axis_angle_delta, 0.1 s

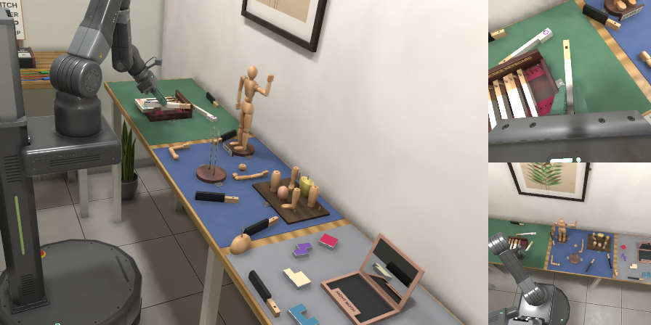R 420 170 95, 59 -25 -77, -40 -92 -1, 11. Base. Camera -211 -1418 799, 48 73 -48, 86 -49 13

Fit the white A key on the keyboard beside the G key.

position: 0.2 2.9 0.0; rotation: 0.04 0.06 1.00 9.5; gripper: 0.0
base: 0.0 0.0 0.0
